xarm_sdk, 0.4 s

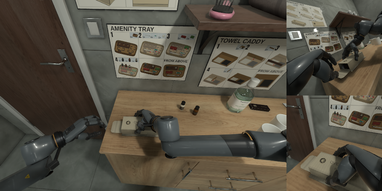R 461 71 852, -3 53 -85, 100 8 1, 70, tips 17 8 123, 28 94 125, 6 95 124, -17 94 121. L 397 233 874, 35 -60 -72, -68 36 -63, 15, tips 17 -39 123, 26 -76 124, 6 -63 125, -15 -77 121. Base. Camera 131 8 1387, 70 7 -71, 10 -100 0
right.set_servo_cartesian([460.7, 70.9, 852.1, 179.3, -31.8, 94.8])
right.set_gripper_position(624)
right.move_thumb(17.1, 7.5, 123.5)
right.move_index(27.9, 94.3, 124.7)
right.move_middle(5.6, 94.6, 124.4)
right.move_ring(-16.9, 94.4, 120.9)
left.set_servo_cartesian([396.7, 233.1, 873.8, -138.7, -16.6, -131.9])
left.set_gripper_position(128)
left.move_thumb(17.0, -38.5, 123.2)
left.move_index(26.2, -76.2, 124.5)
left.move_middle(5.6, -62.8, 124.5)
left.move_ring(-15.2, -76.5, 121.5)
base.move(0.0, 0.0, 0.0)

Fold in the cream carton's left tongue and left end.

right.set_servo_cartesian([456.9, 70.9, 873.1, 179.9, -31.8, 109.3])
right.set_gripper_position(491)
right.move_thumb(19.0, 33.1, 120.4)
right.move_index(26.9, 79.2, 125.6)
right.move_middle(5.6, 87.4, 124.3)
right.move_ring(-16.5, 91.4, 121.3)
left.set_servo_cartesian([342.9, 222.2, 866.3, -128.1, -7.4, -141.5])
left.set_gripper_position(129)
left.move_thumb(17.0, -38.4, 123.2)
left.move_index(26.5, -75.9, 124.4)
left.move_middle(5.6, -63.5, 124.6)
left.move_ring(-14.9, -77.1, 121.5)
